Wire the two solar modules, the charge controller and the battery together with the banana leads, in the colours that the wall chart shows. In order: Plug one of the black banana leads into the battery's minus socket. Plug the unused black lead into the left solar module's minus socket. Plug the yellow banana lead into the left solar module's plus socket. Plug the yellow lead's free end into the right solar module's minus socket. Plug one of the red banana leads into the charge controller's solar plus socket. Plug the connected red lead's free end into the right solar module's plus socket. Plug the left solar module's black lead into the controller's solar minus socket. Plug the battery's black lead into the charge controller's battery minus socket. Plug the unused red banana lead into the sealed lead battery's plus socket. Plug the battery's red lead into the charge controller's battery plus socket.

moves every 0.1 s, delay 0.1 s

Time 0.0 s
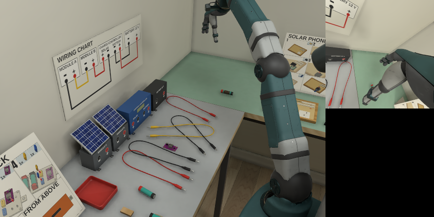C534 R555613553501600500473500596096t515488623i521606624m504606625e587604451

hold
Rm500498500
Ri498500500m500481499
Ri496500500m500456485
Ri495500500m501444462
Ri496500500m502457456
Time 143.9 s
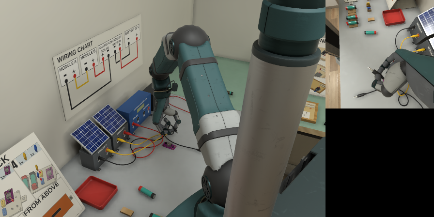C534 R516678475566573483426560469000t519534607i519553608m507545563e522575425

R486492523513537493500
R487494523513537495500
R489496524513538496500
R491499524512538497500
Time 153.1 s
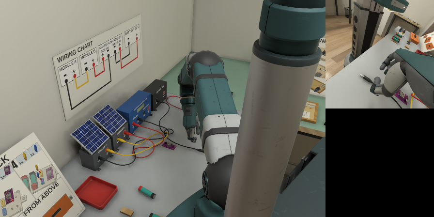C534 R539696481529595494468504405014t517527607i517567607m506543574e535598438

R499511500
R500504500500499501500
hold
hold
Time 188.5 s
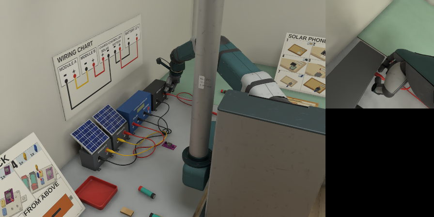C534 R511698577459587472538545581012t515527607i518563609m506545564e552604492

R523465492497488495500t502502500i500502500m500499507
R527467488495476491500i500499500m500500505
R528474486492465489500
R525483486490459489500
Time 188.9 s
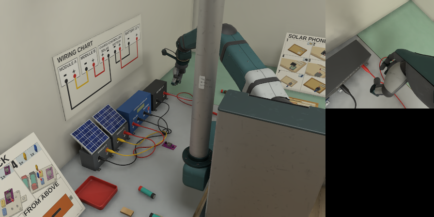C534 R521685573476588459521546586014t517526607i517567608m506543573e556594490

R522491487490456491500m500500501
R519496487489455493500
R518497486488456495500
R517498486488456497500
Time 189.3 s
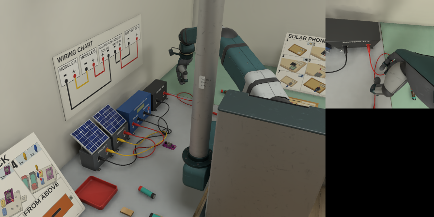C534 R532681567519581445473558577014t517527607i517567608m506543574e558598492

R517499486488456499500
R517500486487456501500
R517500486486457502500
R517500485486457504500
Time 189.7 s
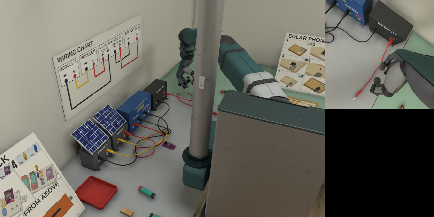C534 R541680562553572456436569535014t517526607i517567608m506543574e558605494

R518500484485457506500
R518499485485458508500
R519501485484459510500
R520502485484459512500
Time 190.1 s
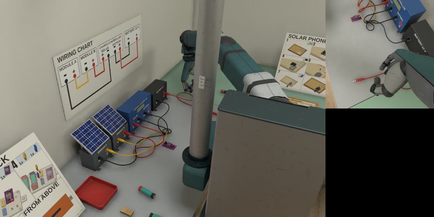C534 R549680557567572480426562475014t517526607i517567608m506543574e559606494

R520503485483460514500
R520504486483462516500
R521507487482463518500
R520515488482465520500
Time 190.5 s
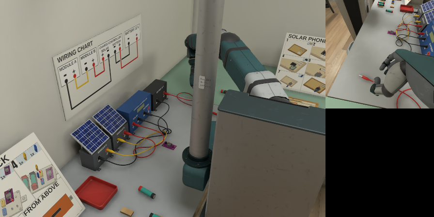C534 R557682551556583498445535424014t517526607i517567608m506543574e561603494

R518524490483467521500
R511532494487475518500
R504536498492484512500
R500532499496491507500
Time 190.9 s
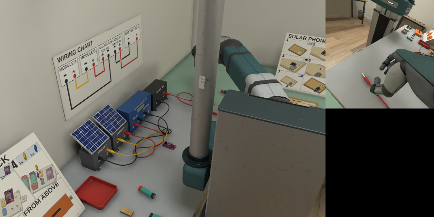C534 R563693548532595497478504403014t517526607i517567608m506543574e565609496

R499523500498495504500
R499512500499497502500
hold
hold
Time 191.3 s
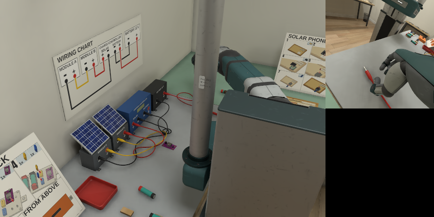C534 R563702548527596496485500401014t517526607i517567608m506543574e566620497

hold
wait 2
R501500500
hold
hold
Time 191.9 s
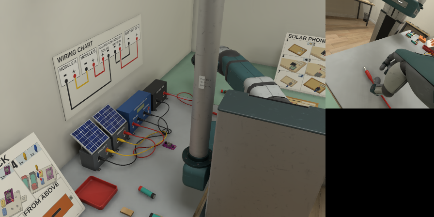C534 R563701548527596496485500401014t517526607i517567608m506543574e565620497

hold
R504503499500501500500
R507506498
R511510498500502500500
R512513498500503500500
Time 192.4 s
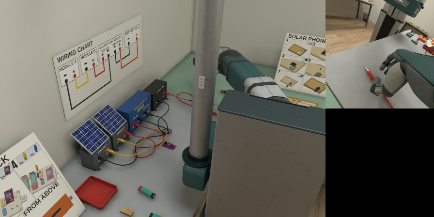C534 R565703548527596496483500401014t517526607i517567608m506543574e566620497

R508514498
R503513499
R501510500
R501506500
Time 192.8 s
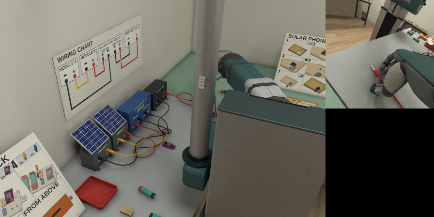C534 R568709547527596495481500402014t517526607i517567608m506543574e568623498

R500502500
hold
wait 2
Rt501505500i501495500
hold
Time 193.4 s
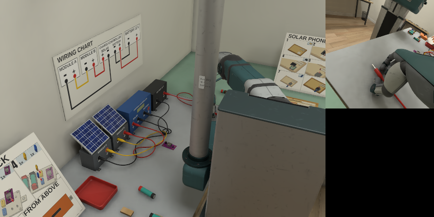C534 R568710547527596495481500402014t517526607i517567608m506543574e568625498

Ri500495500
Ri500495500
Rt500501500i501495500
Rt500498500i501495500
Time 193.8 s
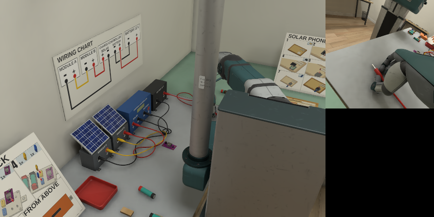C534 R568710547527596495481500402006t518531607i518561608m506543574e568625498

Rt499496500i500495500
Ri500495500
Ri500495500
Rt500502500i500498499
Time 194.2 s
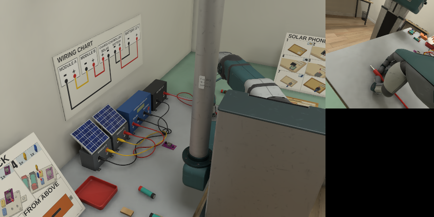C534 R568710547527596495481500402006t517529607i519556608m506543574e568625498

Rt501507498i501496497m500500498
Rt501510496i501494495m500500497
Rt501509496i502493495m500500497
Rt501508497i502492496m500500497
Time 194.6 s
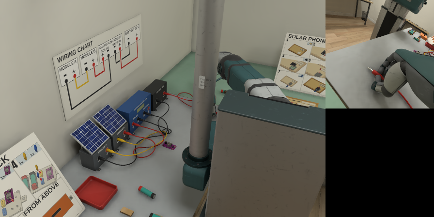C534 R568710547527596495481500402001t518532606i519553607m507543572e568625498

Rt500507497m500500497
Ri500491495m500500497
Rm500500497
hold
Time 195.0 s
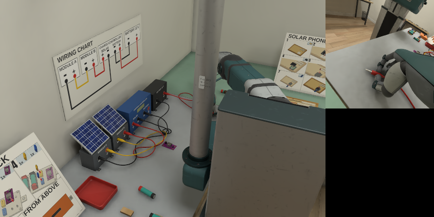C534 R568710547527596495481500402000t517534607i523553608m507543569e568624498

R500499500t502511494i500487492m500500497
R500497500t503515491i501484489m500500497
R500490500500501499500i502483488
R499479500501503497500t503517489i504482487m500501498
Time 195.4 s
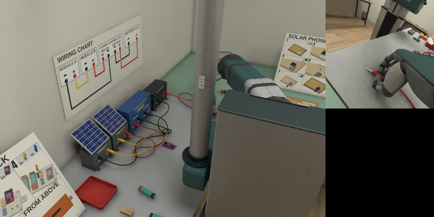C534 R568709547527596495481500402000t518534607i519554609m507543565e569624498

R496469499504508493500
R493461499508516487500
R490456498511523482500
R488454498513528480500
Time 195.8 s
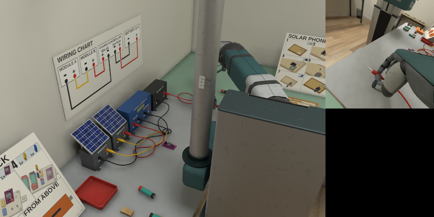C534 R567697547536593497469509405000t518534607i519553608m507544563e567610497

R487458498514531480500
R484466498514533481500
R482474498514534482500
R479480497514535484500
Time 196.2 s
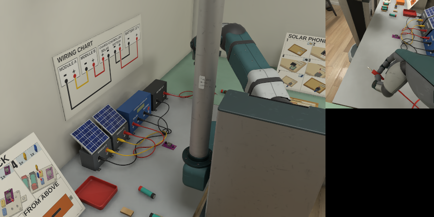C534 R561679546560580493439540432000t518534607i519553608m507544563e564593492

R478486497514535486500
R477490497514536488500
R477493497514537489500
R476495496514538491500
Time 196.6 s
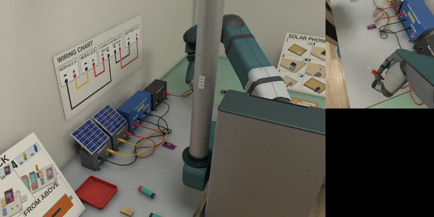C534 R551672544568569475426564479000t518534607i519553608m507544563e560585487

R476497496513538493500
R476498496513538494500
R476499495513539496500
R476500495512539498500
